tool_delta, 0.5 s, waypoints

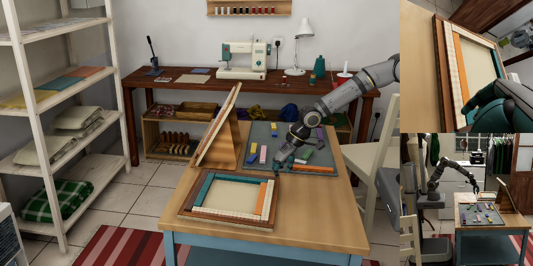R 271 632 1077, 9 97 21, -92 16 -35, 17, tips 12 19 104, 13 60 105, 6 37 62. Base. Camera 702, -1 40 92, 100 3 0

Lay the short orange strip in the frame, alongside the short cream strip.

R461395525471476438499t500500500i500500500m500500499 B500500500
